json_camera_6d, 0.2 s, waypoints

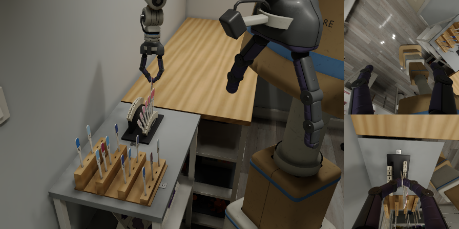R -79 -138 1304, -3 93 38, 97 13 -23, 0, tips 0 -6 145, 0 7 146. L 127 -9 447, -2 84 54, -50 -48 72, 126, tips 0 75 146, 0 -74 147. Base. Camera 770, 2 -84 -54
{"right": {"position": [-0.079, -0.138, 1.304], "rotation": [0.257, -0.356, 0.898, 0.966, 0.127, -0.226], "gripper": 0.000, "thumb": [0.000, -0.006, 0.145], "index": [0.000, 0.007, 0.146]}, "left": {"position": [0.127, -0.009, 0.447], "rotation": [-0.866, 0.261, -0.426, -0.500, -0.478, 0.722], "gripper": 0.126, "thumb": [0.000, 0.075, 0.146], "index": [0.000, -0.074, 0.147]}, "base": [0.000, 0.000, 0.000]}

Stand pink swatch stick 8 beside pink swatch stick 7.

{"right": {"position": [-0.078, -0.135, 1.305], "rotation": [0.258, -0.357, 0.898, 0.965, 0.127, -0.227], "gripper": 0.000, "thumb": [0.000, 0.008, 0.138], "index": [0.000, -0.014, 0.134]}, "left": {"position": [0.127, -0.009, 0.447], "rotation": [-0.866, 0.260, -0.427, -0.499, -0.479, 0.722], "gripper": 0.126, "thumb": [0.000, 0.075, 0.146], "index": [0.000, -0.074, 0.147]}, "base": [0.000, 0.000, 0.000]}
